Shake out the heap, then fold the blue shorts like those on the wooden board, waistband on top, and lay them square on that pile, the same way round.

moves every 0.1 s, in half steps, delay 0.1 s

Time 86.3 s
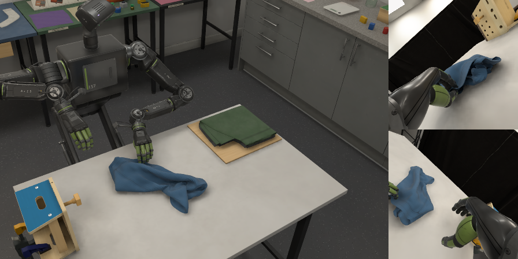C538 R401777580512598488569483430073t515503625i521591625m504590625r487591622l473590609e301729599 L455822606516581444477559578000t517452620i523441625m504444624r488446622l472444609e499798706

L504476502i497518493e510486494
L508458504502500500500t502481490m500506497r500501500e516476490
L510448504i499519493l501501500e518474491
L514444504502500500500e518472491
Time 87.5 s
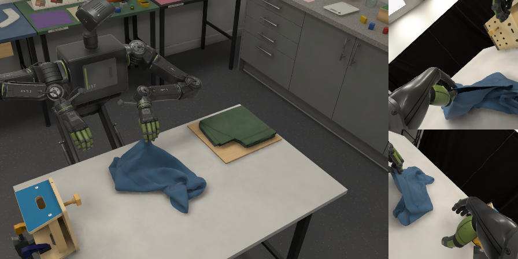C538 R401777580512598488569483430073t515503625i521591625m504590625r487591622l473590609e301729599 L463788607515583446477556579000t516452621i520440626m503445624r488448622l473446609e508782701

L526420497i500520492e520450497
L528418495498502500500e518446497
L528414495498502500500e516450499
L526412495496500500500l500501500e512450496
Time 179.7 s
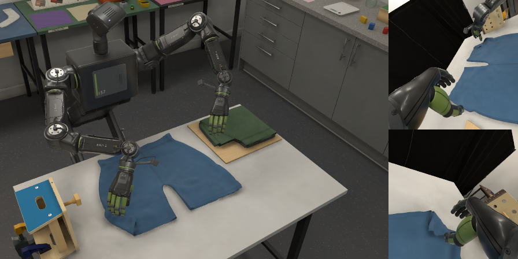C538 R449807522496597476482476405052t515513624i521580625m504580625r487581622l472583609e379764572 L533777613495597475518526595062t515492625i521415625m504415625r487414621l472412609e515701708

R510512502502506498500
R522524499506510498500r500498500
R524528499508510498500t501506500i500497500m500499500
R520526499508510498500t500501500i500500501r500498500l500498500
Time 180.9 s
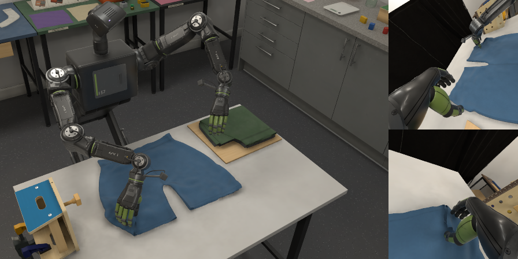C538 R456821522495599485470484406047t515516624i521578626m504578625r488578622l472580609e392769578 L533777613495597475518526595062t515492625i521415625m504415625r487414621l472412609e515701708

Rt500506500i500496500m500498500r500494500l500494500
R498500500502500498500t501515498i500492499m500496499
Rt502526494i500487497m500493498r500496500l500496500
R496500502502500500500t503529491i500484496m500490498r500496500l500496500
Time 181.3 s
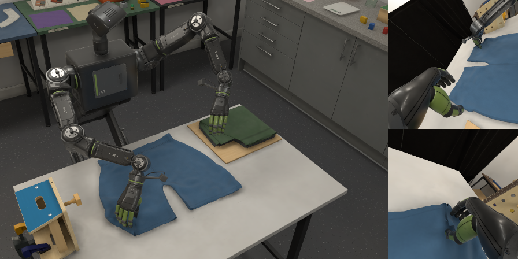C538 R456822522496599486470485406033t515526624i521571625m504575625r488573622l472575609e392770579 L533777613495597474518526595062t515492625i521415625m504415625r487414621l472412609e515701708

R498500504502500500500t502521493i500487497m500490499r500495500l500495500
Ri499491498m500492499r500493500l501494500
R498498502502500498500t500505499i499493499m500494499r500493500l501493500
R498498504t500503500i500494499m500496500r500494500l500494500
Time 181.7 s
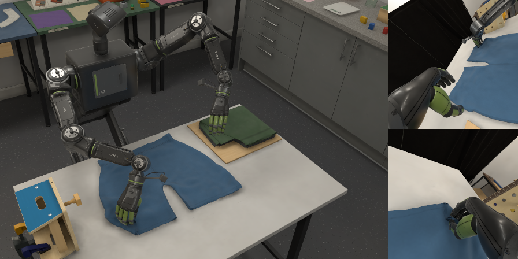C538 R456823522496599487470486406002t517546618i521561623m504564623r488566622l472568609e392770579 L533777613495597475518526595062t515492625i521415625m504415625r487414621l472412609e515701708

R498498504502500500500t500502500i500494499r500496499l500495500
Rt500505499i500492498m500497500r500496499l500496500
R498498504t500506498m500497500r500497500l500497500
R498500504t500509497i500490497m501496499r500497500l500498500
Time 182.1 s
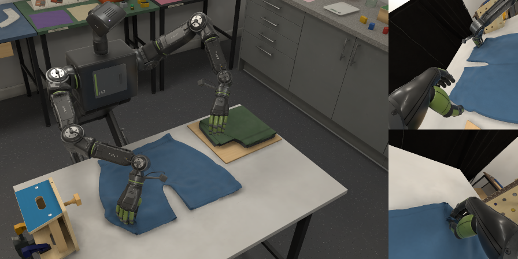C538 R456823523496599488470488405000t517546619i521560624m504561624r488560621l473562609e392770579 L533777613495597475518526595062t515492625i521415625m504415625r487414621l472412609e515701708

R498500504t501513494i499487496m501494498l500498500
Rt501514493i499486495r500498500l500498500
R500498504t501515493i499485495m500494498r500498500l500498500
Ri500484495r500498500
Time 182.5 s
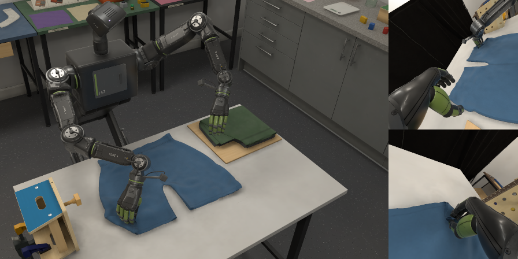C538 R456823523496599488470488405000t517546620i520561625m504559623r488558622l472559609e392771579 L533777613495597475518526595062t515492625i521415625m504415625r487414621l472412609e515701708

R498500504l500499500
Rt501516492i499483494m500494498r500498500l500498500
Rt501517492
Ri499483493m500494498
Rt502518492i500482493r500499500l500499500
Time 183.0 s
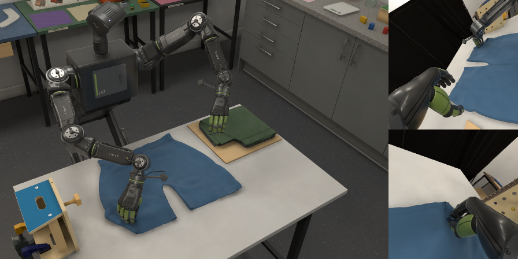C538 R456823524496599488470488405000t517546620i521560626m504558624r488555622l472557609e392771579 L533777613495597474518526595062t515492625i521415625m504415625r487414621l472412609e515701708

hold
Rm501493497r500499500l500499500
Rt501518491i498481493r500499500l500499500
Rr500499500
hold
Rr500499500l500499500
R496492498
R494474492502500498500m500493497
R490460484i499480492
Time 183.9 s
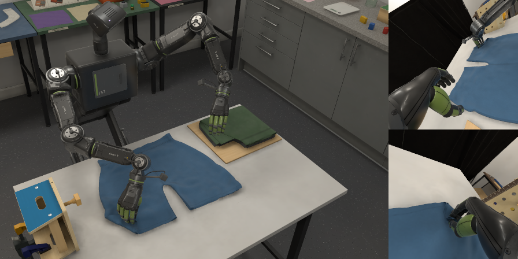C538 R456822523496599488470488405000t517547621i521561626m504557624r488553622l472555609e392771579 L533777613495597475518526595062t515492625i521415625m504415625r487414621l472412609e515701708

R485460480502500500500
R483470477502500500500t502519490
R481476469504500498500
R479482463504500498500e502480494
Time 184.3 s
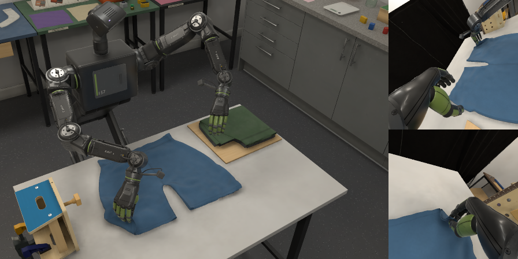C538 R453815518497599490470490405000t517547621i520561626m504557624r488553622l472554609e390767577 L533777613495597475518526595062t515492625i521415625m504415625r487414621l472412609e515701708

R479490459504500498500
R479496457
R479506459502498498500
R479514461502496498500
